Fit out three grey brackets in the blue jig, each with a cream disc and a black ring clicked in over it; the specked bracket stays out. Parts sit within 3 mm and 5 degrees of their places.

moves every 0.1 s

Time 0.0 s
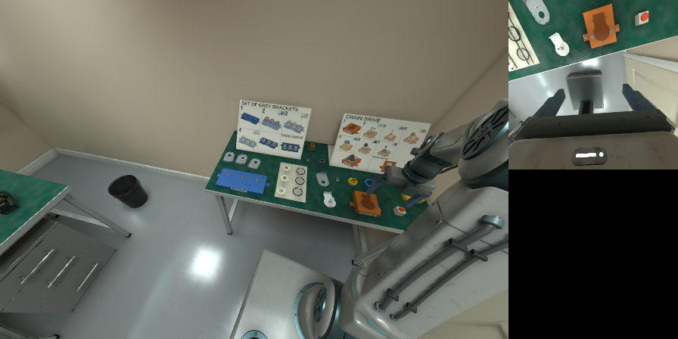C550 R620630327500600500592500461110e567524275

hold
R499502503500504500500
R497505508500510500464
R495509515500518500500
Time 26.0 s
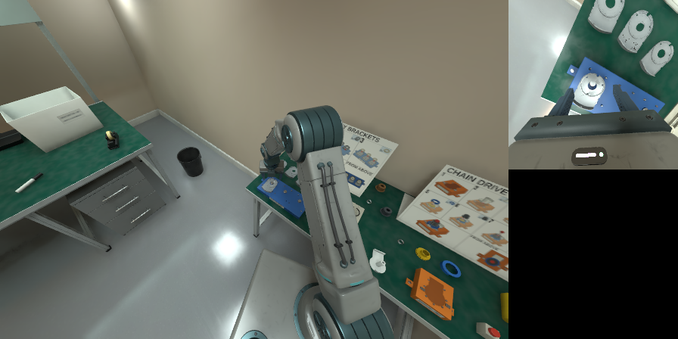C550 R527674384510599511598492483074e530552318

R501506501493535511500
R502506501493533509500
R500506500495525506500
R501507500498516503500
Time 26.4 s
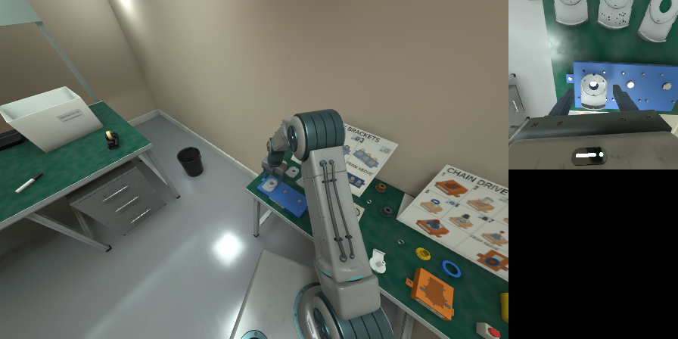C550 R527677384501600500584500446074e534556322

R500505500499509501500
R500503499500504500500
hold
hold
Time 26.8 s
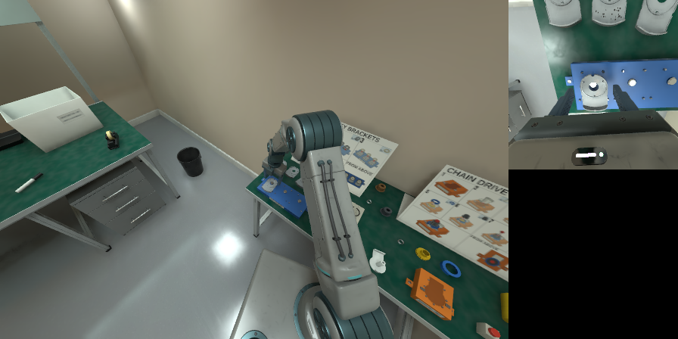C550 R527678384500600500579500439074e534557323

R500500500500500500500
hold
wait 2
R499504498501501496500
R498508497502501492500
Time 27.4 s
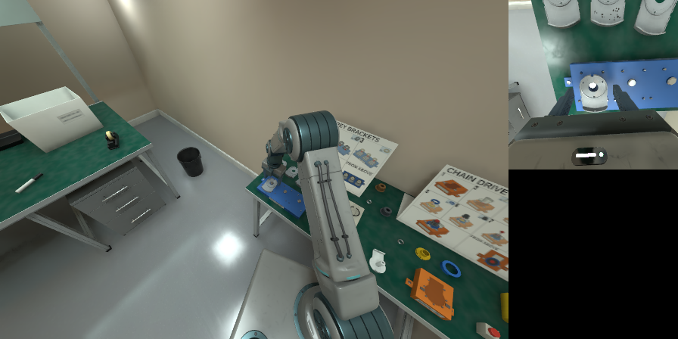C550 R526679384504600501578498438074e532558322

R497512496502501492500
R499512498501501494500
R501510499501501497500
R501505500
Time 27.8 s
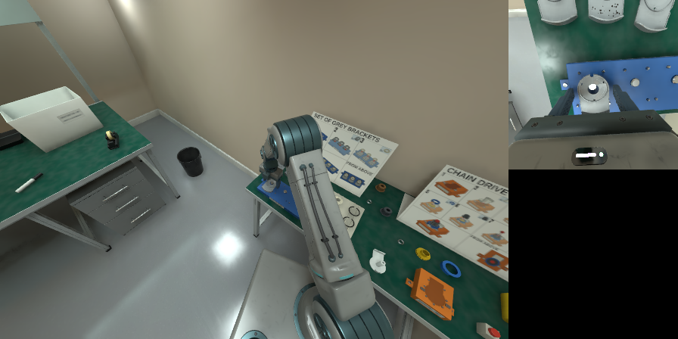C550 R526684383511599503577493437074e525561322

hold
R500500500
R500500500500500500482
hold
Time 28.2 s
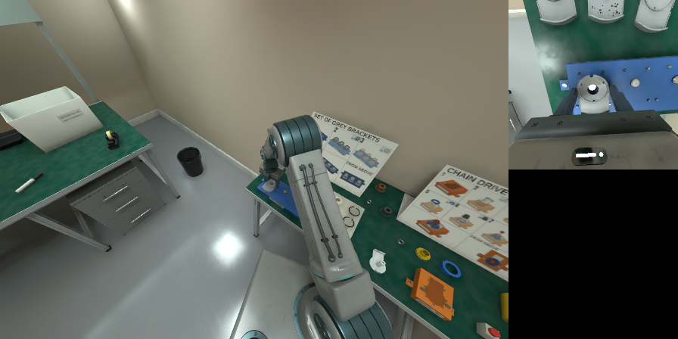C550 R526684383511599503577493437060e525561323

R500500500
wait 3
R500497500500500501500
R501494501499501502500
R502494502499502505500
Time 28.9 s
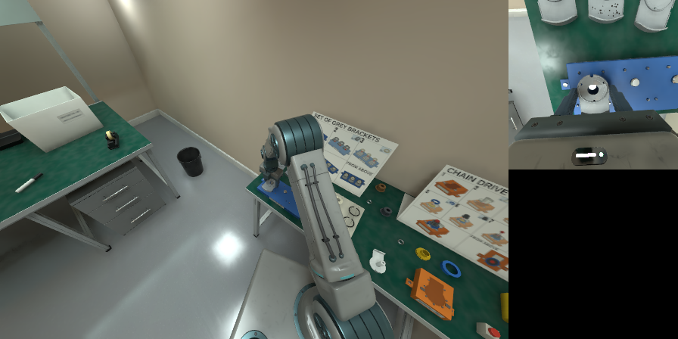C550 R526683383509600502577494437060e526560323

R502496503498502508500
R501497502498502507500
R501498502499501504500
hold
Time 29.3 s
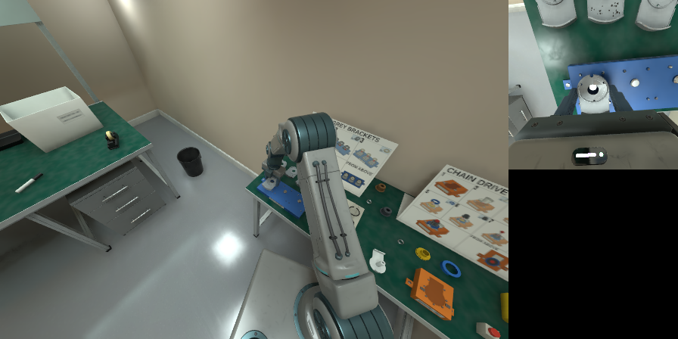C550 R527682384501600500576499435060e532559324

R500500500500500501500
hold
hold
hold
R500504499500501500500
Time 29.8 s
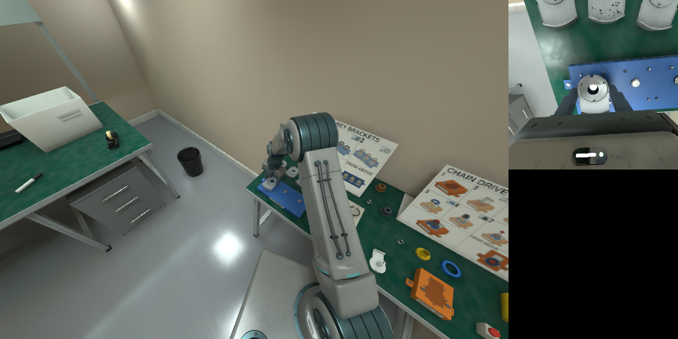C550 R527682384500600500576500435060e533559324

R501507499
R501508499
R500507500
R500505500
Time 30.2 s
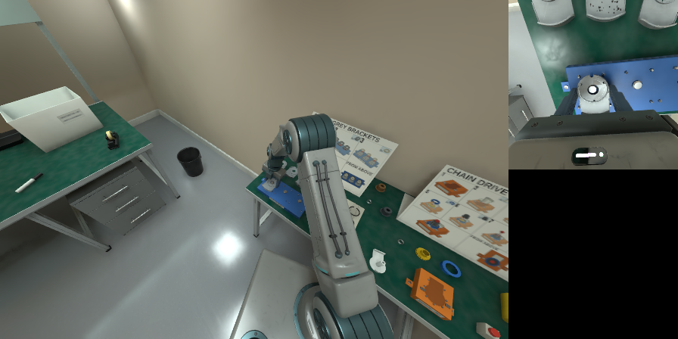C550 R527685384500600500575500434060e533561325

R500503500
R500501500
hold
hold
R500500500500500500510
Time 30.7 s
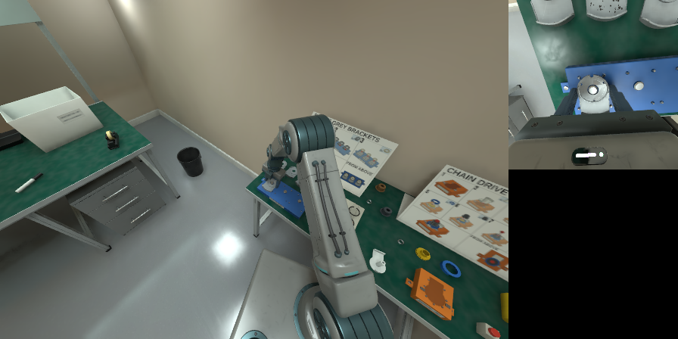C550 R527685384500600500575500434060e533562325

hold
hold
hold
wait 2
R501490500
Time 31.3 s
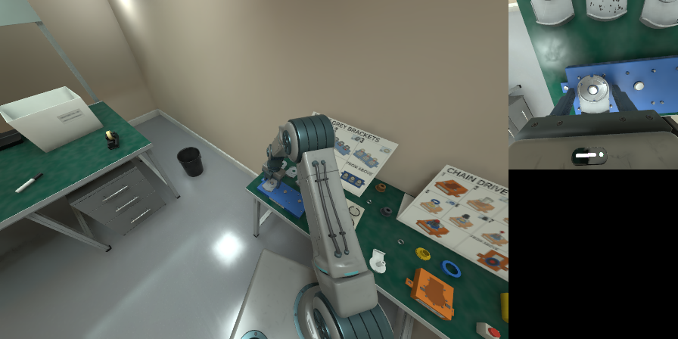C550 R527685384500600500575500434070e533562325

R502480504
R509474519500499500500
R516477534500499500504
R521486544500498500500
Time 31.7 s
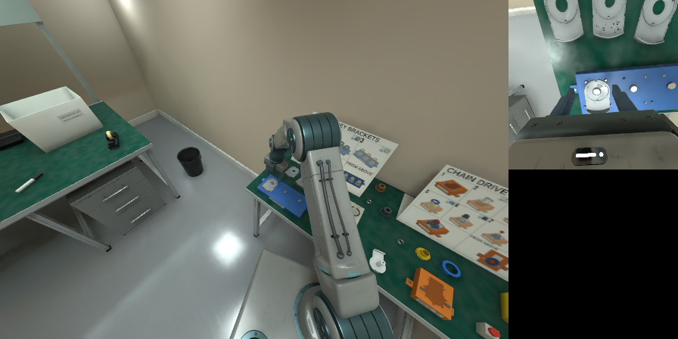C550 R530676392500600500576500435074e535560325

R522494548
R522500549500498500500
R522503549
R522510545500499500500
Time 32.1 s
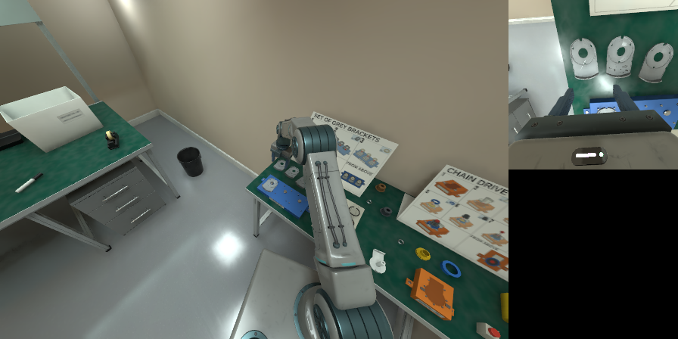C550 R540675412500600499577499437074e542576335

R519517540501498500500
R511519526
R505517512
R501510503
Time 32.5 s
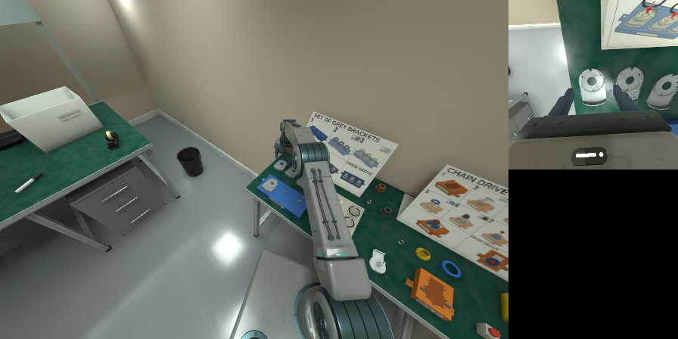C550 R545682424500600500579500438074e545595341

R500506501
hold
R500501500
hold
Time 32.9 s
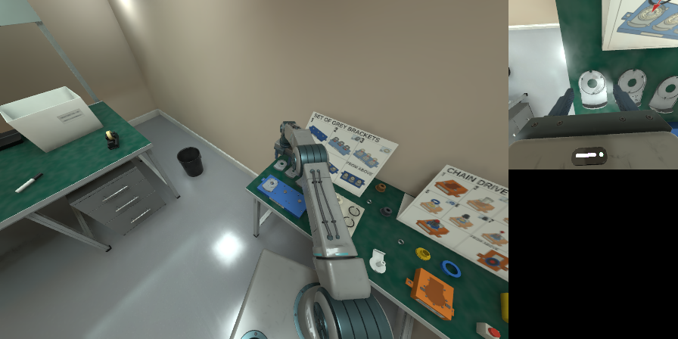C550 R545684424500600500579500438074e546596341

hold
hold
R500505500500499500500
R499511501500498500500
R499515501
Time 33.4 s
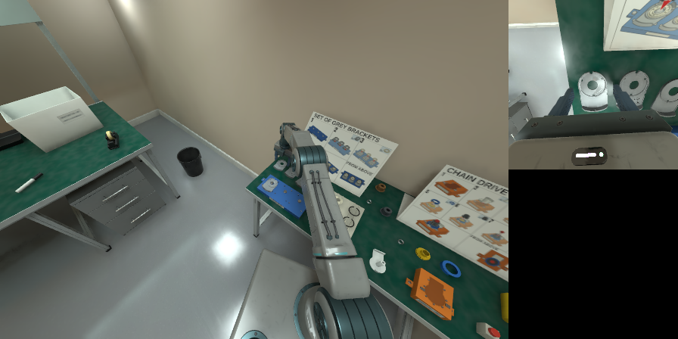C550 R545687424500600500580500440074e546597341

R500513501500499500500
R500509500
R500504500
hold
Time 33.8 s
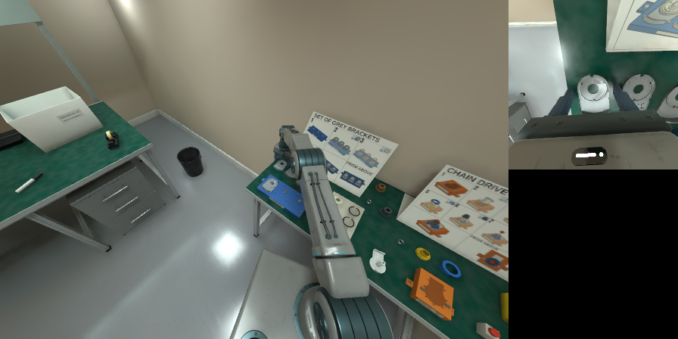C550 R545690424500600500580500440074e546601342

hold
R501500500500500500482
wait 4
R500500500500500500495
hold
hold
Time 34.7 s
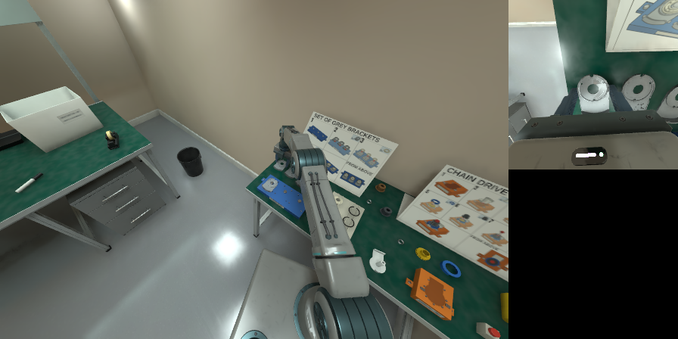C550 R545690424500600500580500440060e546601342

R500490499
R500479497
R499467486
R498464473500501500500
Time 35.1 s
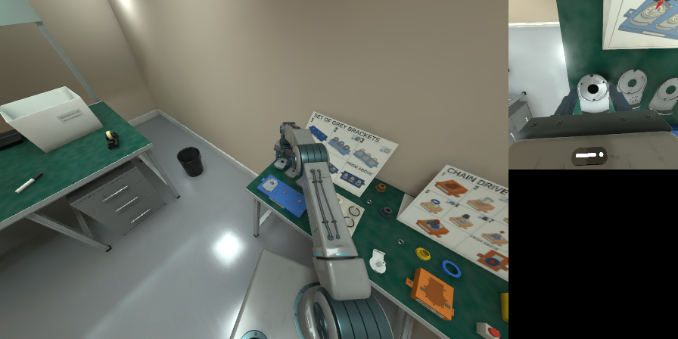C550 R545683422500600500580500440060e545591340

R498471460500502500500
R498484451499502500500
R498494447499502500500
R498498445499502500500
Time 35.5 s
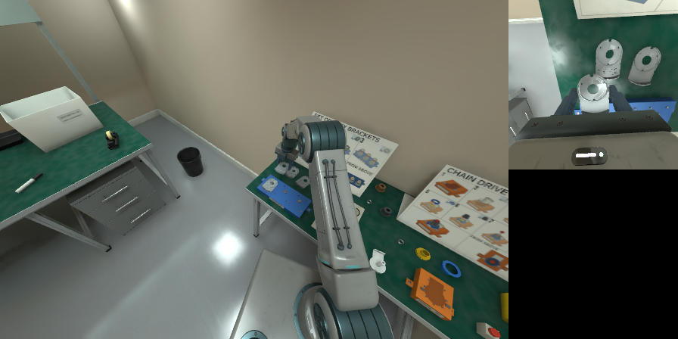C550 R544674403500600501578500438060e544566330

R498500445499502500500
R498501446499502500500
R498503448499502500500
R498506452
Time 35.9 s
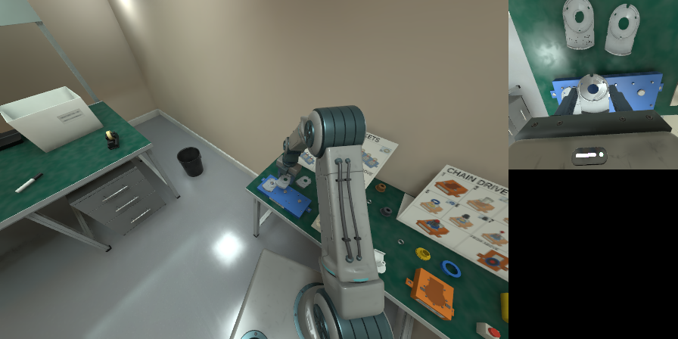C550 R543675380500600500576500435060e543552320

R499510467499501500500
R500512482
R500510493
R500505498
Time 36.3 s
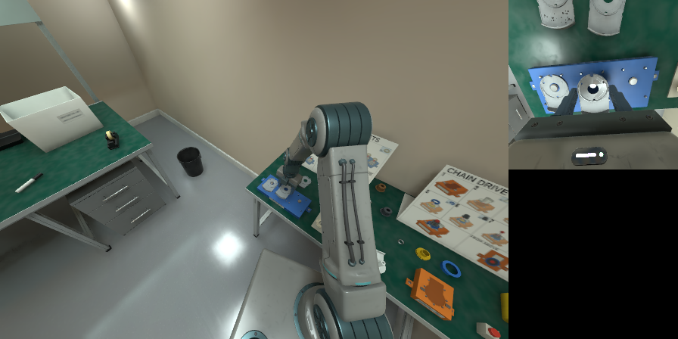C550 R543679370500600500576500435060e542550318

R500502500
hold
hold
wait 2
R500505500
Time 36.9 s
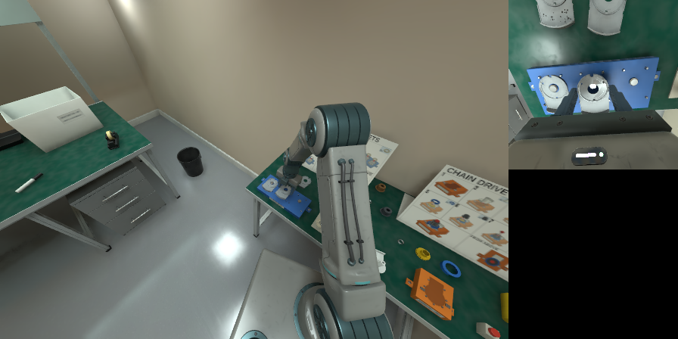C550 R543680370500600500576500435060e542551319

R500510500
R500511500
R500508500
R500505500
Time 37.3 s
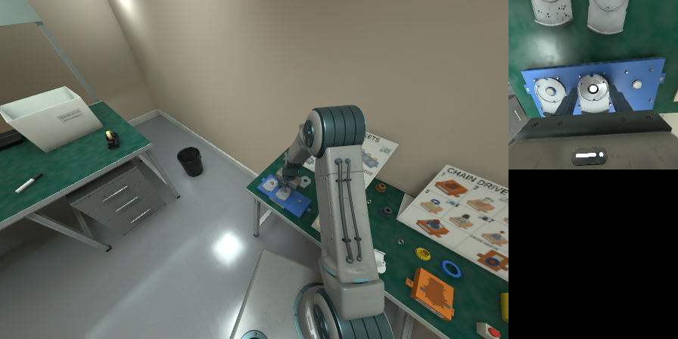C550 R543684370500600499576500435060e542553321

R500503500
hold
hold
R501500500
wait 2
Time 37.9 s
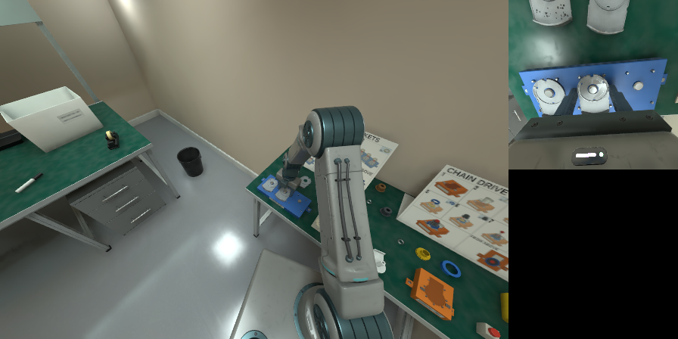C550 R543685370500600500576500435060e542554321

hold
R500500500500500500510
hold
hold
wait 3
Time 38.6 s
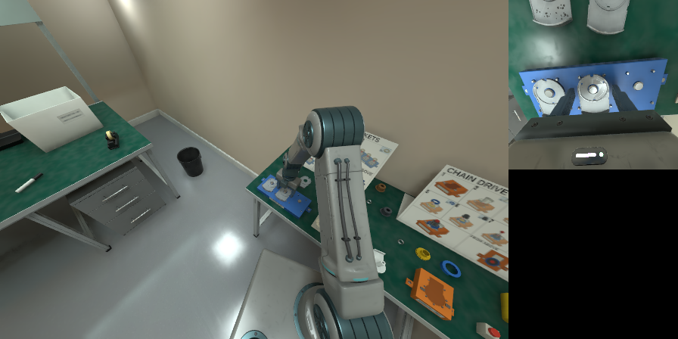C550 R543685370500600500576500435070e542554321

R500491500
R503482502501501500500
R515476510501503500500
R527478519500505500504
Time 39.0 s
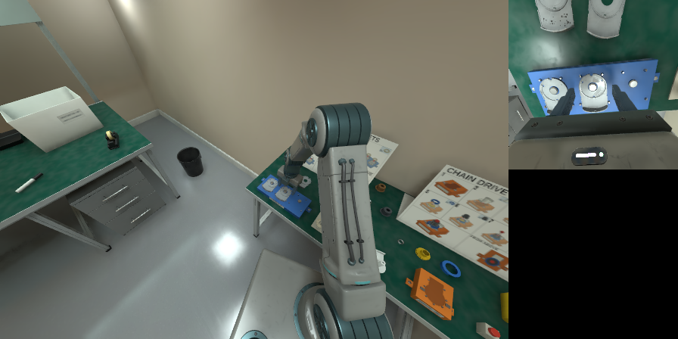C550 R546679372500600501574500433070e544550319

R536485525499506500500
R540494527500507500500
R541500529500507500500
R540504528500507500500
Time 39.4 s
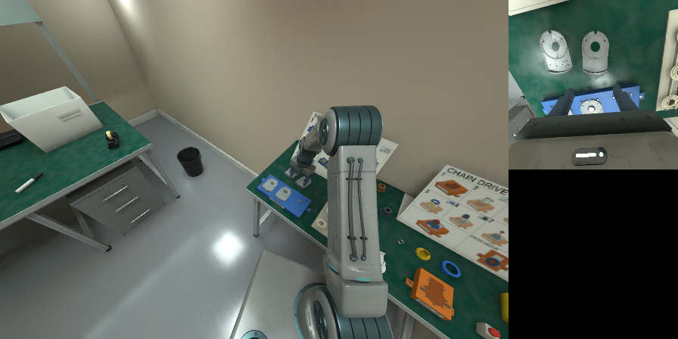C550 R562675383500600500568500426074e551554322

R536511525500507500500
R530518520500505500500
R518519512501503500500
R507515505
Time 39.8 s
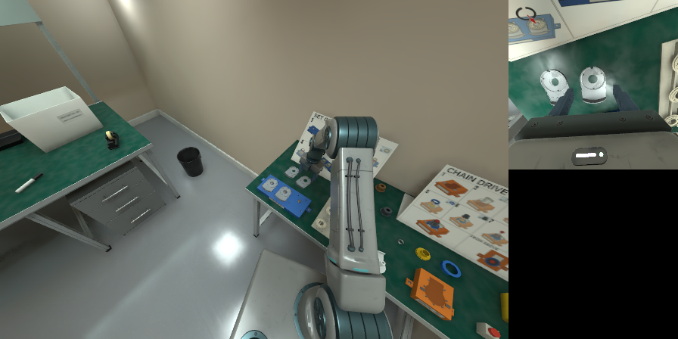C550 R574681391500600499562500421074e558564328

R501508501
R500505501500500500500
hold
hold
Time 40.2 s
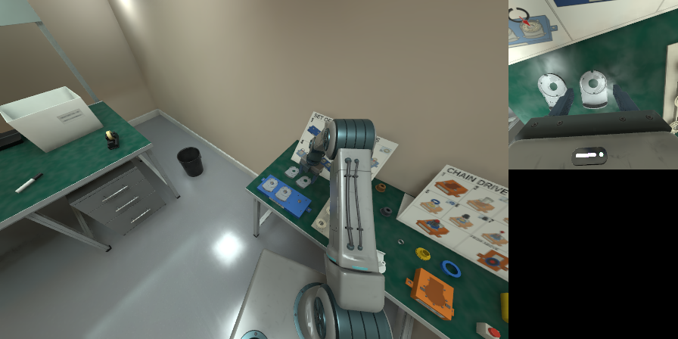C550 R575684392500600500561500421074e559566329

hold
hold
hold
R500506499
R500512499500501500500
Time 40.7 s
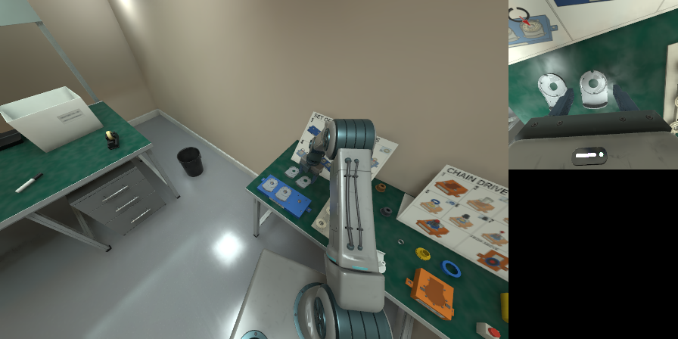C550 R575684392500600500561500421074e559566330

R500515499
R500513500
R500509500
R500505500
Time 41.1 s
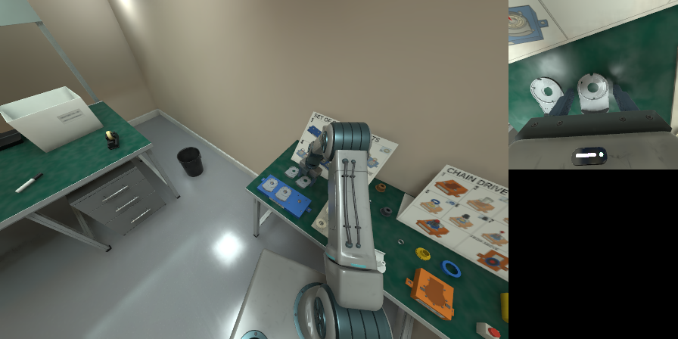C550 R575690392500600500561500421074e559570332

hold
hold
R500500500500500500482
hold
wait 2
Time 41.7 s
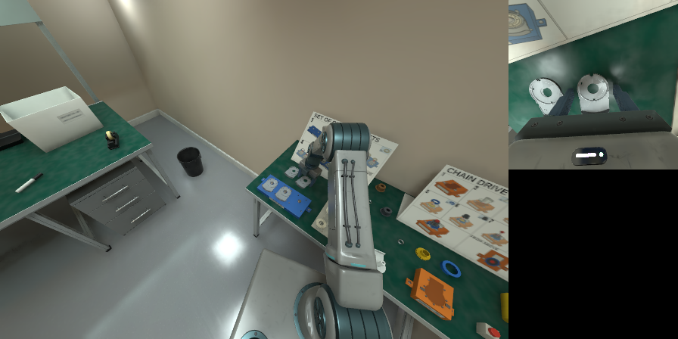C550 R575690392500600500561500421066e559570332

hold
hold
hold
R501500500500500500495
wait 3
R500491499
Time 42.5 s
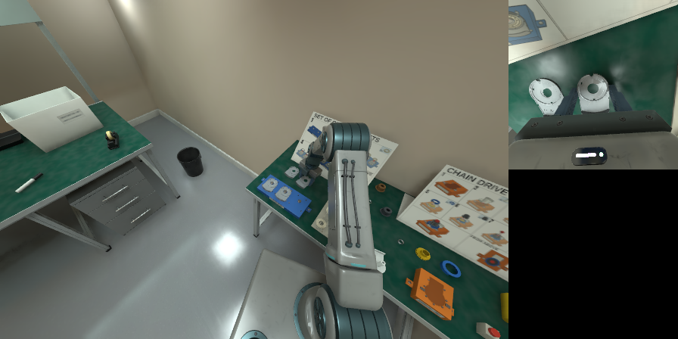C550 R575690392500600500561500421060e559570332

R499480497
R495468489500498500500
R490464479500496500500
R485471467500494500500
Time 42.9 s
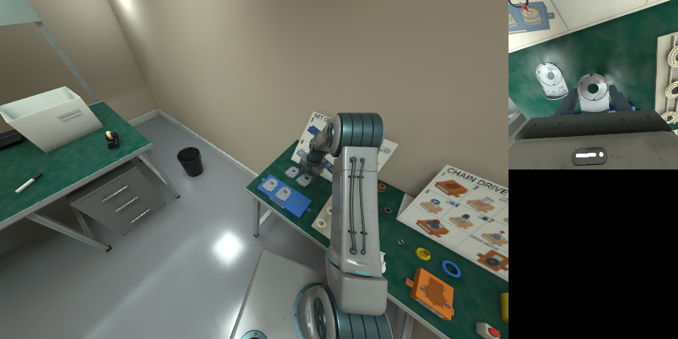C550 R572677386500600501564501423060e557560326

R482483458499493500500
R481494454499493500500
R480499454500493500500
R481504456500493500500
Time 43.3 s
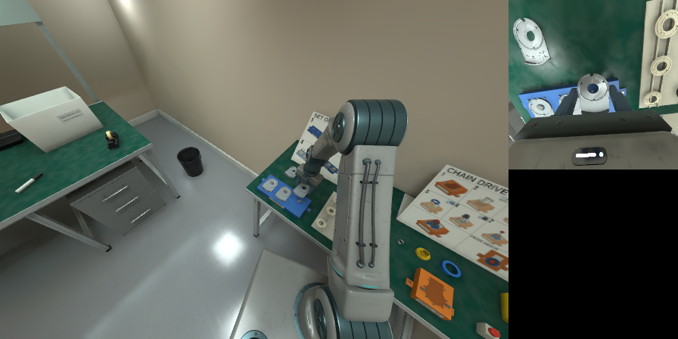C550 R563675366500600501572501430060e554547315

R483507460499493500500
R488510473499495500500
R494511486
R498509495
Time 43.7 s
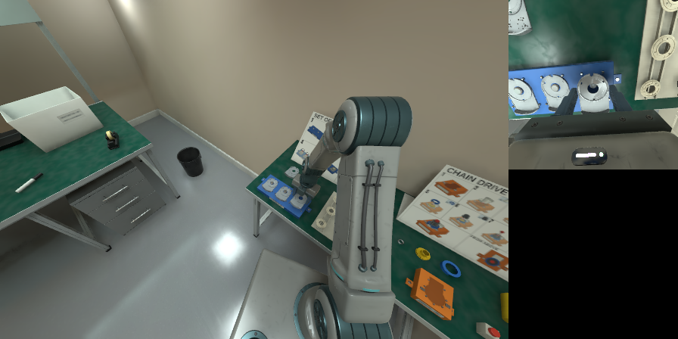C550 R559679356500600500576500435060e552544313

R500505499
hold
hold
R500500500
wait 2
R500505499
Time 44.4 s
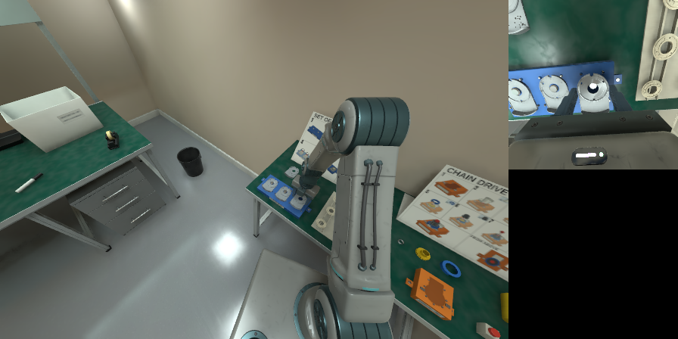C550 R559680356500600500575500434060e552545314

R500510499
R500512499
R500510500
R500506500
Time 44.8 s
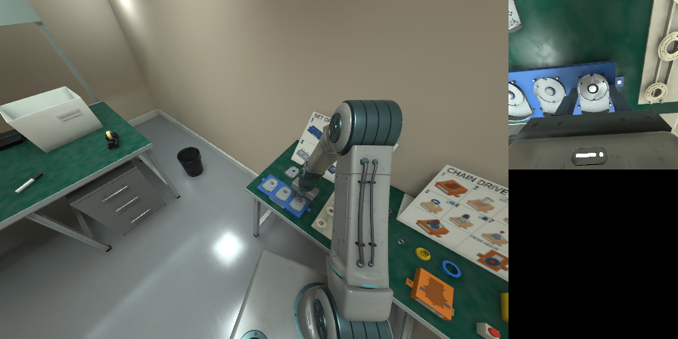C550 R559684356500600500576500434060e553548316

R500504500
hold
hold
hold
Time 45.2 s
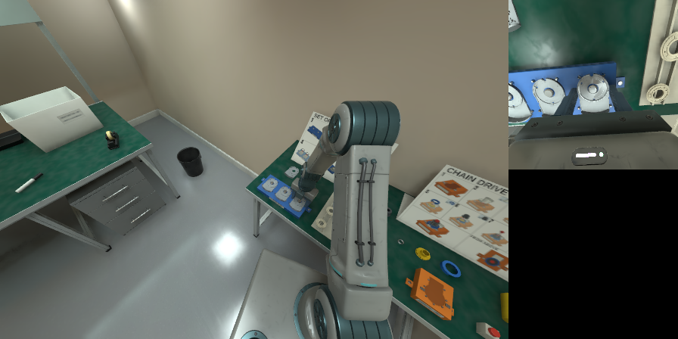C550 R559685356500600500576500434060e553548317

R500500500500500500510
hold
hold
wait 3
R501490499
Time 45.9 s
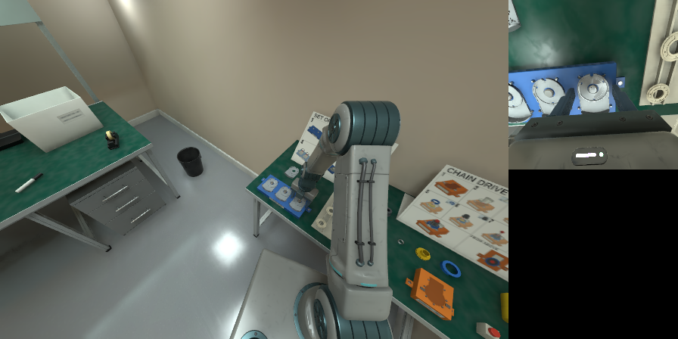C550 R559685356500600500576500434070e553548317

R504481495
R514478482
R525482469500500500490
R531490462
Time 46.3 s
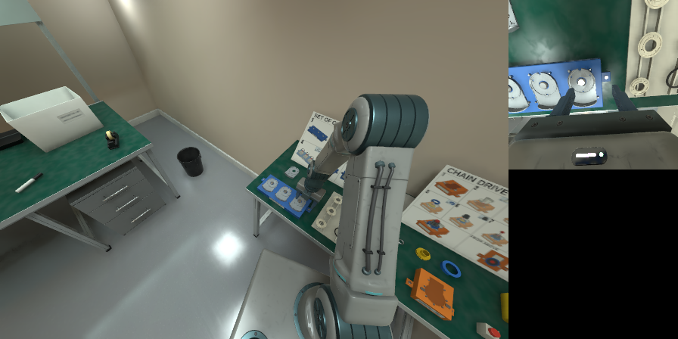C550 R563678351500600500575500434070e556541309

R532498459
R530506461
R527510466
R519513477
